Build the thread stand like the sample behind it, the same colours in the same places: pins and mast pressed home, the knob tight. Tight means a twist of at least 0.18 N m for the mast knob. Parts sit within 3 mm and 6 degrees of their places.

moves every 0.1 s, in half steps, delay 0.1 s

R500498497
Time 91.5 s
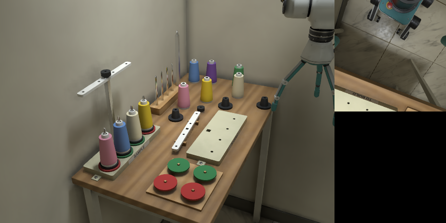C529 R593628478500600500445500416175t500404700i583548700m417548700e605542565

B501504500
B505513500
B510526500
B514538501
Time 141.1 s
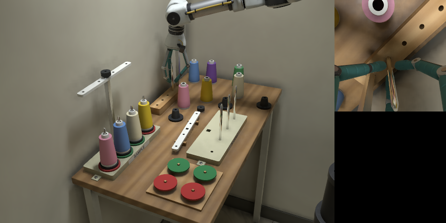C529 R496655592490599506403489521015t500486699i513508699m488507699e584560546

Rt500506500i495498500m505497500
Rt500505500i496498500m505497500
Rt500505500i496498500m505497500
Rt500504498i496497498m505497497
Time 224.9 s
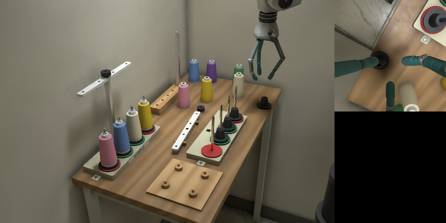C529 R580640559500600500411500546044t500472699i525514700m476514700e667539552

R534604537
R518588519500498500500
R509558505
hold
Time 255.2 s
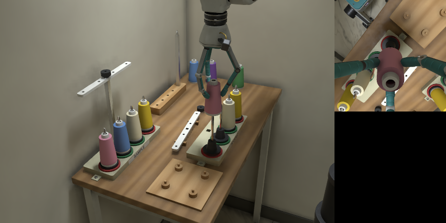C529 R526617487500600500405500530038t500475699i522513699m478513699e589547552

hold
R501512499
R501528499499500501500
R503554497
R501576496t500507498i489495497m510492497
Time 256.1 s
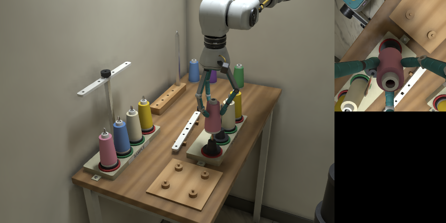C529 R526638487500600500405500530038t500475699i522513699m477512699e591557551

R503586497
R503564497t500506499i493496498m508495498
R500538497t500502499i498499499m503498499
R500520497t500499500i501500500m499500500
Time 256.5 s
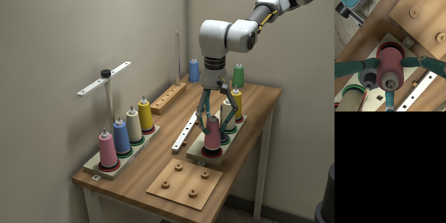C529 R526649487500600500405500530038t500475699i522513699m477512699e592563549

Rt500499500i501501500m499501500
Rt500498500i501501500m498501500
Rt500498500i502501500m498501500
Rt500494500i505503500m495503500
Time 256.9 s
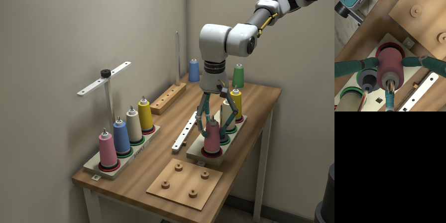C529 R526651487499600500405500530043t500472699i524514699m475514699e592564549

Rt500494500i506503500
Rm497503500
hold
Rt500499501i501500501
hold
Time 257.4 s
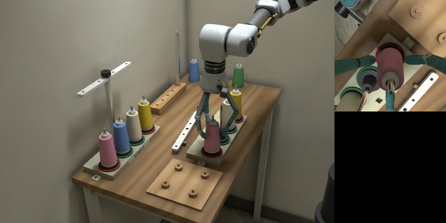C529 R526651487499600500405500530056t500465700i530517700m470517699e592564549

Rm499500500
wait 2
R503474497
R503448497
R500414497
R500392497
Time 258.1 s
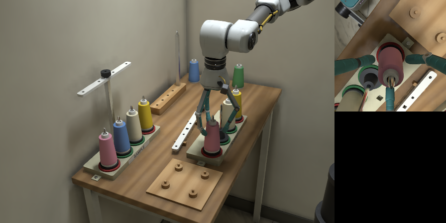C529 R526647487499600500405499530056t500465700i530517700m470517699e592563549

R500394497
R501410499
R501442499
hold
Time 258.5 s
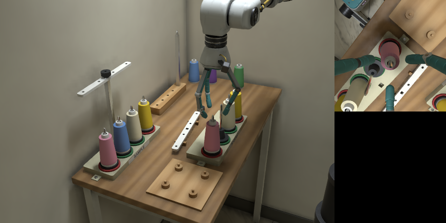C529 R526631487499600500405499530056t500465700i530517700m470517699e592556551

R500486497
hold
hold
hold
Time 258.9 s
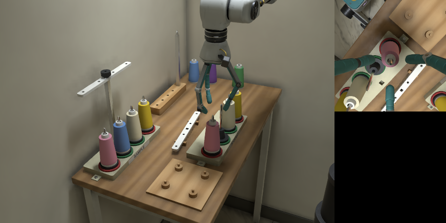C529 R526629487499600500405500530056t500465700i530517700m470517699e591554551

B500499499
B504491495
B511478487
B518464479
B521457475
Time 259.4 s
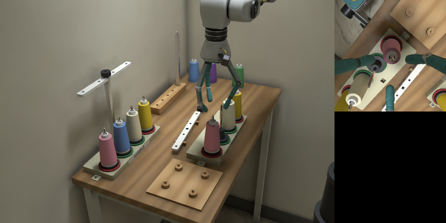C529 R528628493500600501405500532056t500465700i530517700m470517699e597554561

B520459476
B515470482
B507487491
hold
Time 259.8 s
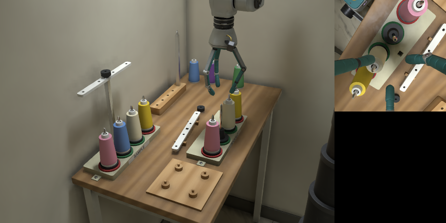C529 R537629517499600499407500538056t500465700i530517700m470517699e607554575

hold
hold
hold
hold
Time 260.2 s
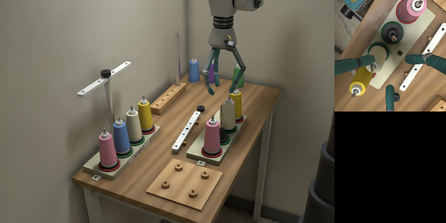C529 R534629514500600500407500538056t500465700i530517700m470517699e603554573

hold
hold
hold
hold
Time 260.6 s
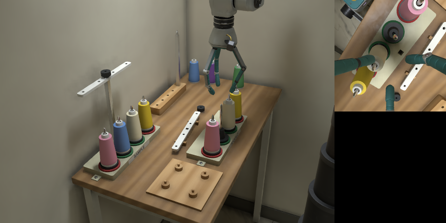C529 R536629516499600500407500538056t500465700i530517700m470517699e606554575

hold
hold
hold
hold
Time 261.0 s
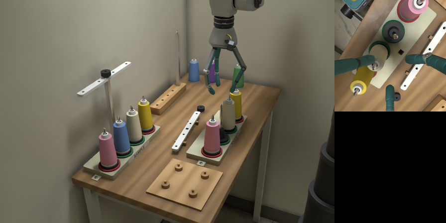C529 R536629516499600500407500538056t500465700i530517700m470517699e606554575

Re506488505
Re501462508
Re493432509
Re490414510
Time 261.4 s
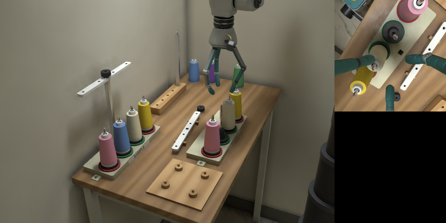C529 R535629516499600500407500538056t500465700i530517700m470517699e605552575

Re484402505
Re486404502
hold
hold
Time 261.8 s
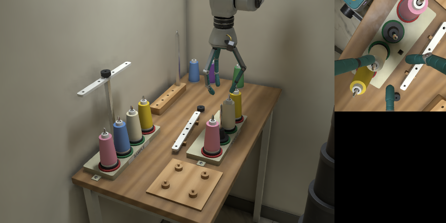C529 R535629516499600500407499538056t500465700i530517700m470517699e602538576

hold
hold
hold
hold
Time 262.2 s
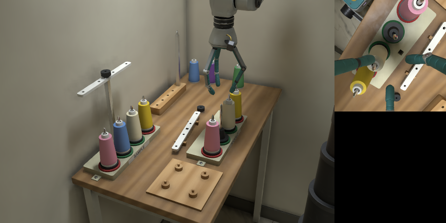C529 R535629516499600500407500538056t500465700i530517700m470517699e601534575

R494488518500502500500t500498500i502501500m498501501
R486476545500504500500
R475460577498508499500m499501500
R470450601498510496500
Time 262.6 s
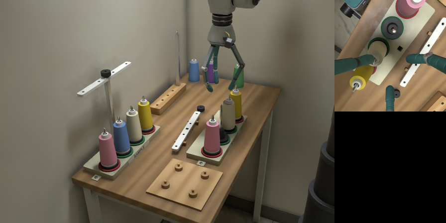C529 R534627520499600500408500539060t500464700i531518700m468518700e603533576

R465442617498512496500
R463438623500512497500
R461438625498514499500e526468505
R461438625498514499500
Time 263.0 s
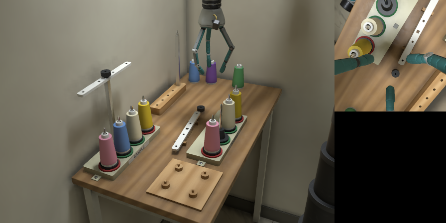C529 R529619538501600498411502545060t500464700i532518700m468518699e609528578

R461438625498514499500
R461438625500512497500
R466442628500512497500
R469448631500514497500
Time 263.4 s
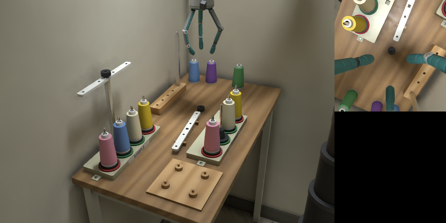C529 R523609558502600497414504551060t500464700i532518700m468518699e611524578

R476458636503516500500e488488496
R484470637505518504500e491492498
R492482638508520506500e503496500
R500496640511524509500
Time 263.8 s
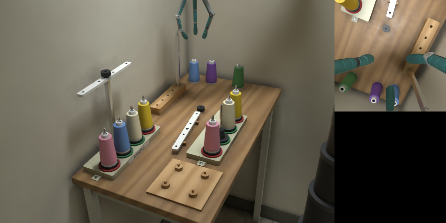C529 R519603580502600497419504559060t500464700i532518700m468518699e609522577

R508506640513524510500
R510512640513524510500
R514516638513524510500
R514520638514526511500e502518501
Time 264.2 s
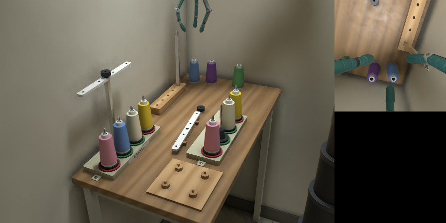C529 R519604603497600502427497569060t500464700i532518700m468518699e610523578

R513538629514526511500
R512562615513522510500
R509592586509516507500
R507616556
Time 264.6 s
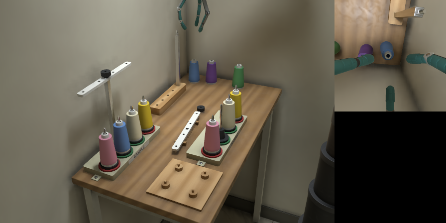C529 R521611624492599509437488577060t500464700i532518700m468518699e610527578

R505630526e479568491
R503634510e470568489
R500618500e475560486
R501594496e476550489
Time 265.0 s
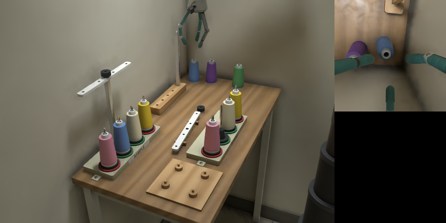C529 R521634630492599511440487579060t500464700i532518700m468518699e605539577

R501558496
hold
hold
hold
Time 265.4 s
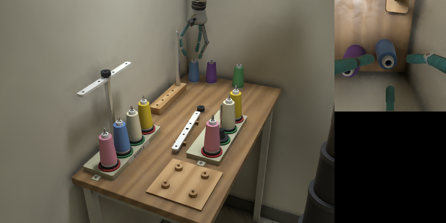C529 R521642630491599511440486579060t500464700i532518700m468518699e604543576

hold
hold
R501514496
R501534496
R501562496
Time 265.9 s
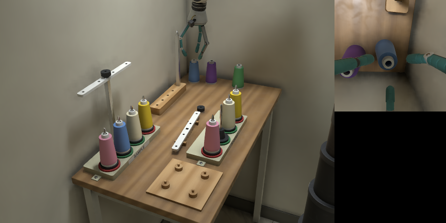C529 R521643630491599511440486579060t500464700i532518700m468518699e604543576

R500578497
R502578497
R502564497t500503500i497498500m502499500
R501540496t500509500i492496500m507496500
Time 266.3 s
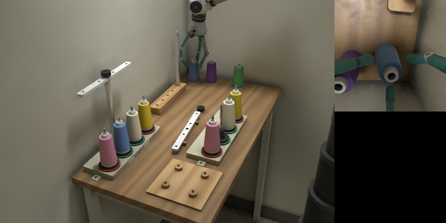C529 R521655630492599511440486579060t500464700i532518700m468518699e600550573

R501520496t500513500i489494500m510494500
Rt500511500i490494500m510494500
Rt500501500i495497500m504498500
Rt500503499i496498499m503498499
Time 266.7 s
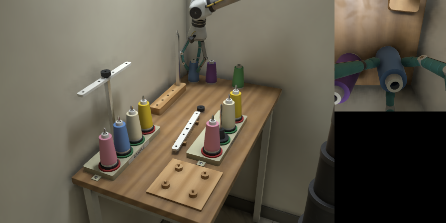C529 R521659630491599511440486578040t500475700i523513700m476514700e599553572

Rt500508498i491495497m509495497
Rt500512497i487492496m513493496
Ri488492496
Rt500509497m513492496
hold
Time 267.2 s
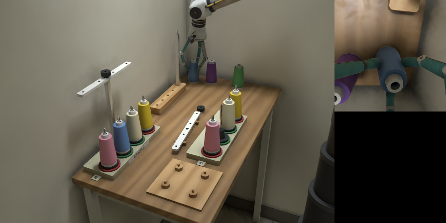C529 R521659630491599511440486579038t500476699i522513700m477514699e599553572

R501482496
R501458496e505478506
R501420498e516456515
R500384497e526438518
R501360498e531430519
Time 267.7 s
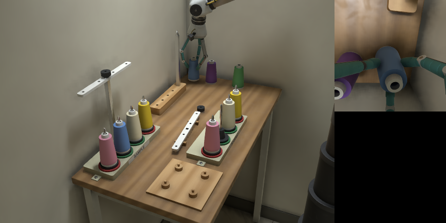C529 R521655630491599511440486579038t500476699i522513700m477513699e600550573

R499348494e531428516
R499348482e532430515
R496354459498498499500e527434514
R494372429495494496500e525436510
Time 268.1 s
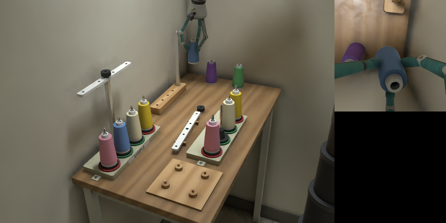C529 R521633630491599511440485579038t500476699i522513700m477513699e606538577

R493396401492488494500
R490420376489484491500
R490440363489482489500
R488450356489484489500
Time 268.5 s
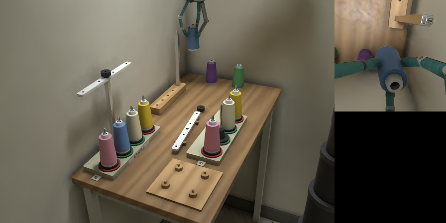C529 R520615617493599508436489576038t500476699i522513700m477513699e611529578

R487454353490484490500e491472495
R490460350490484490500
R493464350490484490500
R501474349491484493500
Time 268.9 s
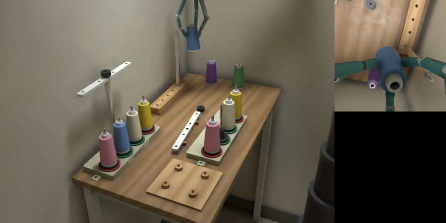C529 R518608594498600502429497570038t500476699i522513700m477513699e610524578

R507482348494484495500
R516494345496484499500e509494502
R525504347500486503500e513492503
R532514348502486507500
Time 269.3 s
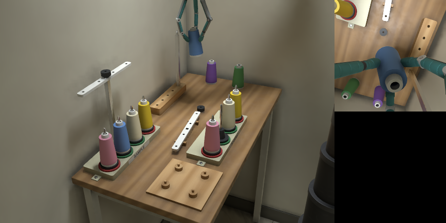C529 R519605567501600499422501563038t500476699i522513700m477513699e609522577

R538520350504486508500
R540524351505486509500
R541526349505488509500t500509498i487492495m513493496
R541528349504488508500
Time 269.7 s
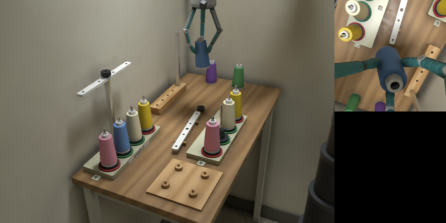C529 R524609544496600502418496557038t500476699i522513700m477513699e610523578

R541528349504488508500e471514492
R540528351504488508500e456514488
R541528352505488509500e444514481
R537524364504488508500e440520479
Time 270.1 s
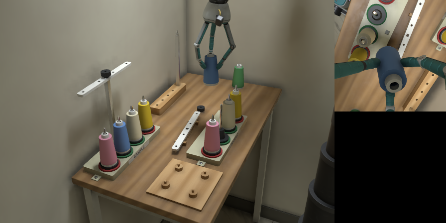C529 R530613521491600505415490551037t500476699i521513699m477513699e603525576

R532524388504490505500
R523514422502492504500
R514508455
R507502478
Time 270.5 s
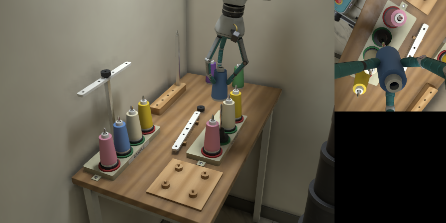C529 R534617505488599506412486546037t500476699i521513699m477513699e595527573

hold
hold
hold
hold
R500508497501500498500
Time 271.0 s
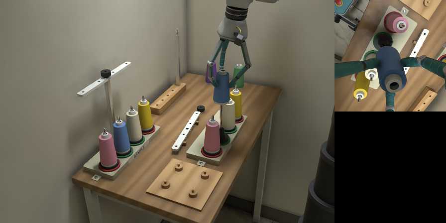C529 R535617503487599506412486545037t500476699i521513699m477513699e594528572

R500520497502500497500
R500544497
R501566496
R501592496e494562495
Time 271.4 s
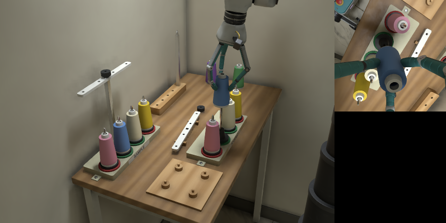C529 R535623503489599507412487545037t500476699i521513699m477513699e593532572

R502610497e496572495
R501618498e498574493
R502614497
R502594497
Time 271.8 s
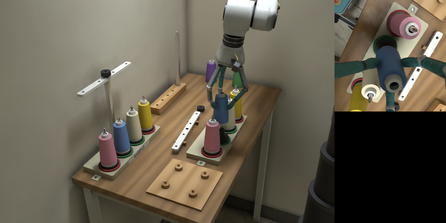C529 R535639503489599507412487545037t500476699i521513699m477513699e591540571

R502572497t500507498i491494497m510495497
R500544497t500502499i497498499m503498499
Rt500499500i501500500m499500500
Rt500499500i501501500m499501500
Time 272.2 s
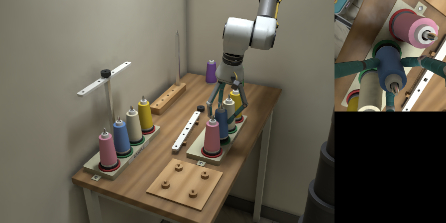C529 R535650503489599507412487545039t500475699i522513699m477513699e591549569

Rt500498500i501501500m499501500
Rt500498500i502501500m498501500
Rt500494500i505503500m495503500
Rt500493500i506503500m495503500
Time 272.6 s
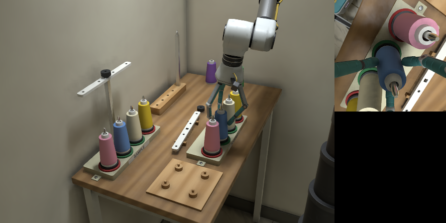C529 R535651503489599507412487545046t500471699i525515699m473515699e591550569

hold
Rt500497500
Ri501501500
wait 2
R501472498
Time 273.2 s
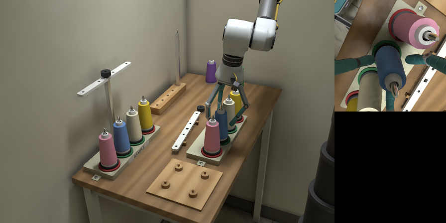C529 R535651503489599507412487545056t500465699i530517699m470517699e591550569

R501442498
R498402499e506436512
R498376506t500502500i498499500m502499500e512412517
R489376534t500508500i493496500m507496500
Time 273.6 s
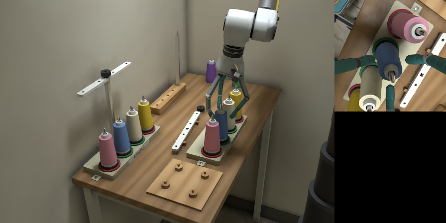C529 R535641503488599507412487545056t500465699i530518699m470517699e592546570

R480390568500500497500t500511500i490494500m510494500
R469414602t500506500i495497500m504497500
R463432623t500504500i494496499m506497499
R457444634500500497500t500501500i499499500m502499500e570456524
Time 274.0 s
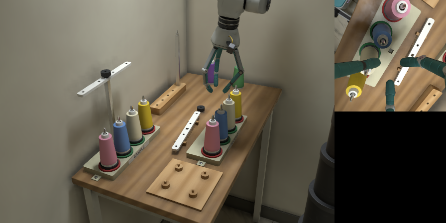C529 R531625514489599507412487545037t500475699i521513699m478512699e598532574

R457450636i498499500m502499500e558462517
R456450638498500499500t500506498i493496498m507496498e553466513
R456452638t500500501i499500500m501500500
R456452638498500499500t500503500i496497499m505497499
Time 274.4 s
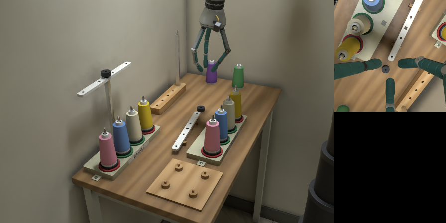C529 R524617536490599506412489545025t500479698i516509698m484509698e607526577

R456448638t500499501i503502501m497502501
R456448638i502501501m498501501
R457450636501500498500e497480498
R457450636
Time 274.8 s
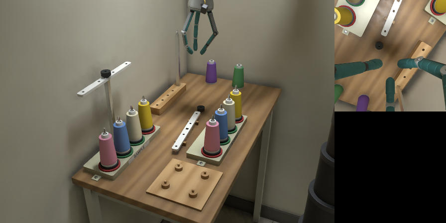C529 R517609561491600504412490546029t500479699i518510699m482510699e612522578

R457450636500500497500
R456450638
R456450638
R456452638
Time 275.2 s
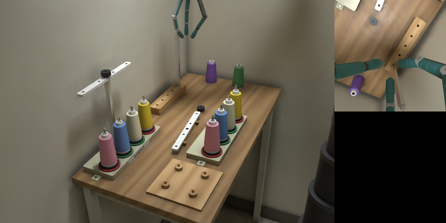C529 R510601584493600503411492546029t500479699i518511699m482511699e607520576

R459458631501502498500e433496476
R467486604
R478512571
R489522537
